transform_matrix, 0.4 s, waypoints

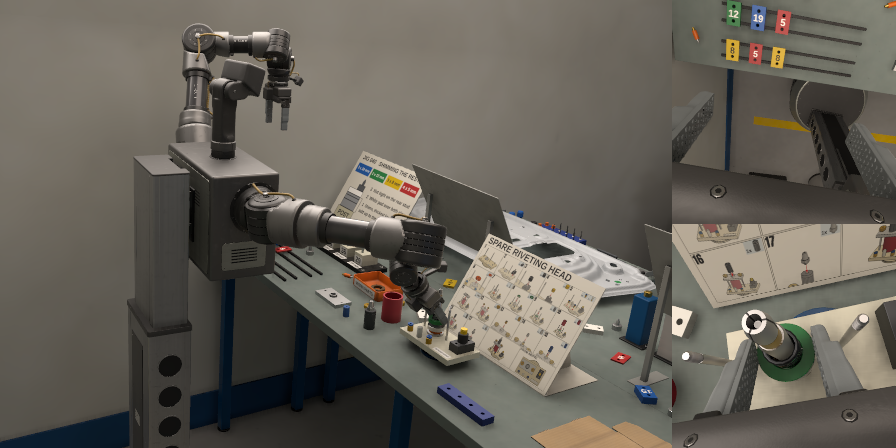R 542 -339 91, 64 4 -77, 6 -100 0, 44. L 389 419 462, 0 0 -100, 0 -100 0, 110. Base. Camera -649 -1840 961, 47 82 -32, 88 -47 7
right matrix: 0.764 0.064 0.642 0.542 0.051 -0.998 0.038 -0.339 0.643 0.004 -0.766 0.091; gripper: 0.044
left matrix: 1.000 0.001 0.002 0.389 0.001 -1.000 -0.001 0.419 0.002 0.001 -1.000 0.462; gripper: 0.110
base: 0.000 0.000 0.000

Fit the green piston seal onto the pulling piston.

right matrix: 0.764 0.064 0.642 0.542 0.051 -0.998 0.040 -0.339 0.644 0.002 -0.765 0.082; gripper: 0.037
